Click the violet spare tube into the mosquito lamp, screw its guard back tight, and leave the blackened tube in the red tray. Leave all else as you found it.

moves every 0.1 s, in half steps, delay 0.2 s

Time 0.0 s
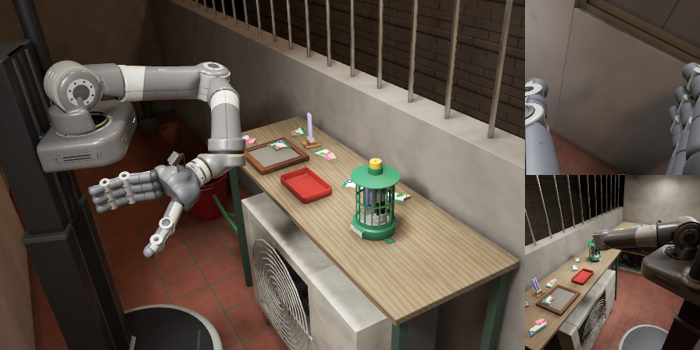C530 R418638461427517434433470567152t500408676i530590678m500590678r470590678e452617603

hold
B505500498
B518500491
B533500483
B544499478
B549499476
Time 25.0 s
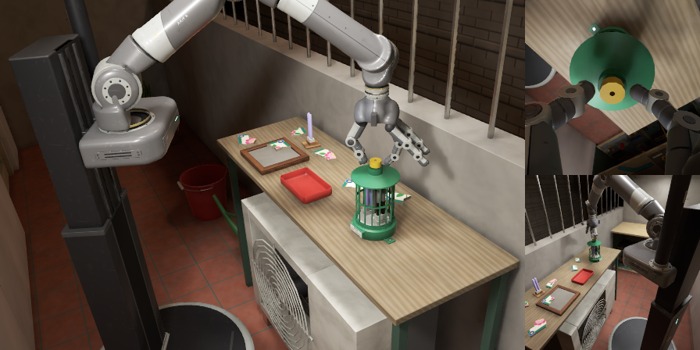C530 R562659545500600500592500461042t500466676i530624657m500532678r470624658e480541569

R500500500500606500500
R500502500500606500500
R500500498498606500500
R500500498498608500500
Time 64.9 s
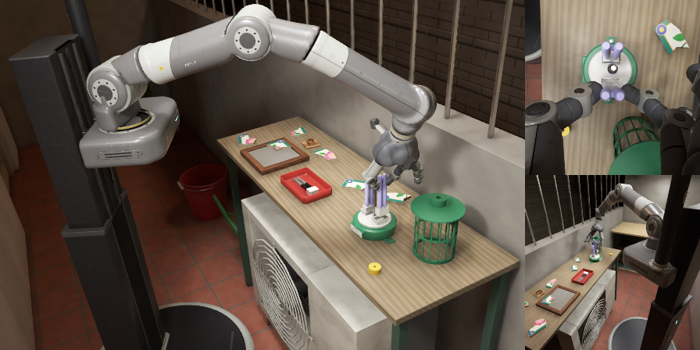C530 R566675538485592535591499542020t500477675i530594676m500520677r470598675e490566530

hold
R500504500505496503500
R500506500509494504500
hold
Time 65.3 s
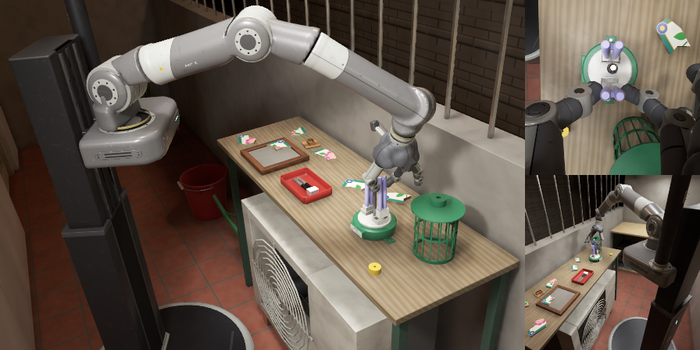C530 R566676538485592535590499543020t500477675i530594676m500520677r470598675e490566530

R500500500502500501500
hold
hold
hold
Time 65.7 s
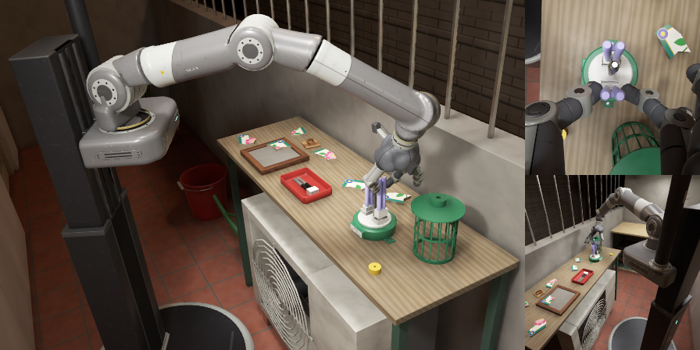C530 R566677538482590539590499544020t500477675i530594676m500520677r470598675e491571529

hold
R500500500
R500504500
R500508500
R500510500
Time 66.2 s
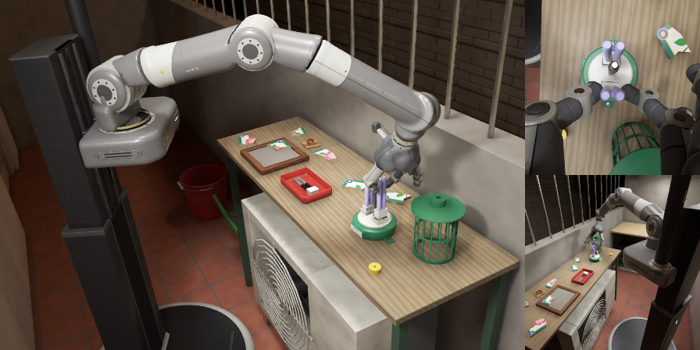C530 R566677538482590539590499544020t500477675i530594676m500520677r470598675e491571529

R500510500
R500510500
R500512500
R500512500
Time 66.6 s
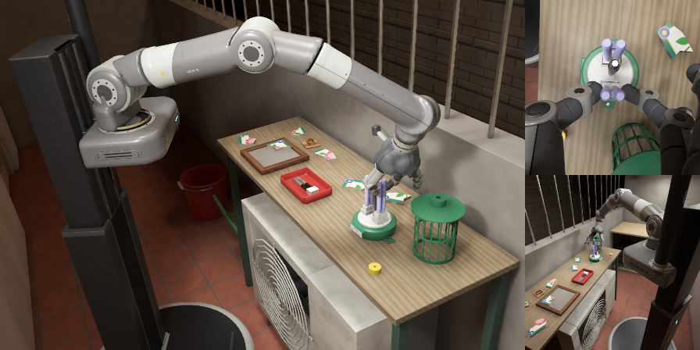C530 R566679538482590539590499544020t500477675i530594676m500520677r470598675e492572529

R500510500
R498512500
R498516500
R500522500
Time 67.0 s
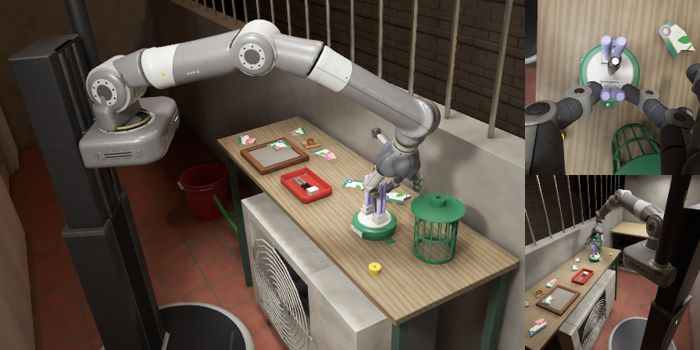C530 R566681538482590539590499544020t500477675i530594676m500520677r470598675e492574529

R500526500
R502502500500500500500
R504500499
hold
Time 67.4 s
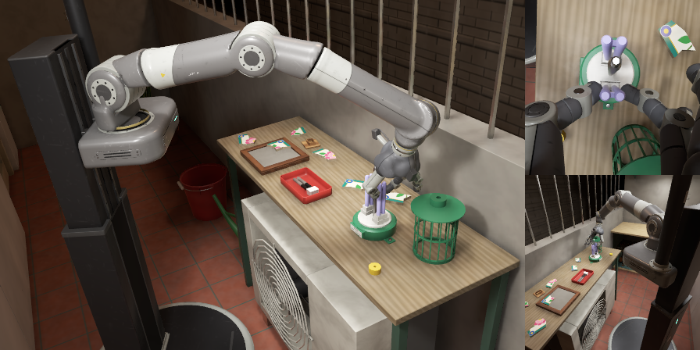C530 R566681538482590539590498544020t500476675i530594676m500519677r470598675e492575529

R502502500
hold
hold
R500502500
R500500500
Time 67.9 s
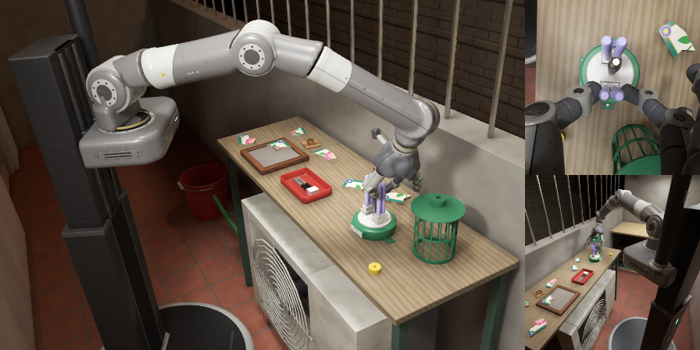C530 R566681538482590539590499544020t500476675i530594676m500519677r470598675e492574529

R500498500
hold
hold
hold
